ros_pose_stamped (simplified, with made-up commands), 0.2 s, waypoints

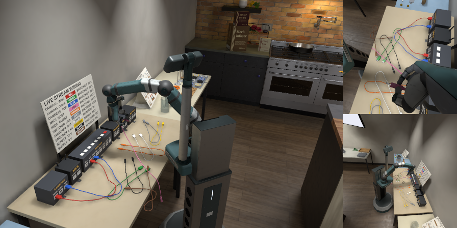R 336 383 1132, 5 -76 -65, -34 60 -73, 1, tips 17 34 107, 20 55 110, 6 45 63. Base. Camera -1192 831 2043, 78 -40 -48, -44 -90 3
pose: {position: {x: 0.3360, y: 0.3832, z: 1.1315}, orientation: {x: 0.165, y: -0.893, z: 0.415, w: 0.050}}
gripper: {position: 0.0013}
thumb: {thumb_x: 0.0175, thumb_y: 0.0338, thumb_z: 0.1070}
index: {index_x: 0.0202, index_y: 0.0549, index_z: 0.1096}
middle: {middle_x: 0.0063, middle_y: 0.0454, middle_z: 0.0626}
base: {forward: 0.0000, left: 0.0000, turn_left: 0.000}

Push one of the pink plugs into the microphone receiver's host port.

pose: {position: {x: 0.3640, y: 0.3802, z: 1.1707}, orientation: {x: 0.013, y: -0.923, z: 0.380, w: 0.053}}
gripper: {position: 0.0002}
thumb: {thumb_x: 0.0194, thumb_y: 0.0458, thumb_z: 0.1005}
index: {index_x: 0.0213, index_y: 0.0424, index_z: 0.1011}
middle: {middle_x: 0.0063, middle_y: 0.0455, middle_z: 0.0626}
